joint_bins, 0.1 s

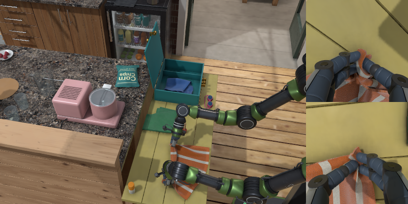R joints -2 31 66 40 -88 92, 683 -126 41, 13 0 -99, 0 -100 0, 0, tips 0 -7 144, 12 7 147, -12 8 146. L joints -4 25 76 33 -70 121, 685 124 43, 13 0 -99, 53 -84 7, 0, tips 0 15 144, 12 -2 146, -12 -1 146. Torso joints 617. Base. Camera 587 930 1472, 14 -68 -72, -98 -20 -1

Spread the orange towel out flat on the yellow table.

128 140 106 129 132 122 0 128 128 128 128 128 128 128 128 128 128 136 114 129 132 125 0 128 128 128 128 128 128 128 128 128 128 128 128 128
